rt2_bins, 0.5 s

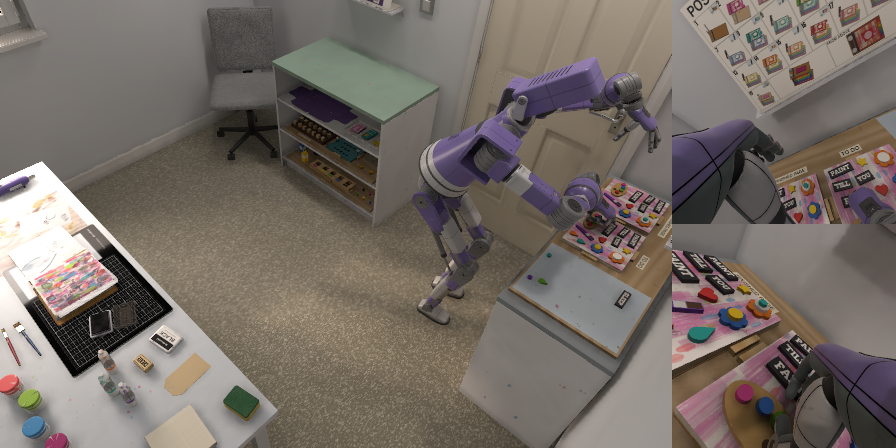R 496 106 43, 1 0 -100, 100 5 1, 11, tips 17 29 105, 17 66 107, 7 43 74, -10 40 65. L 476 162 399, 0 0 -100, -100 0 0, 96, tips 15 12 123, 21 -106 124, 4 -106 125, -13 -107 122. Base. Camera 321 -1618 1440, -37 59 -72, 84 54 1

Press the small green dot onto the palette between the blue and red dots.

0 123 117 143 129 129 133 222 128 128 129 128 128 128 128 128 128 128 128 128 128 128 128 128 128 128 0 128 128 128 128 128 128 128 128 128 128 128 128 128 128 128
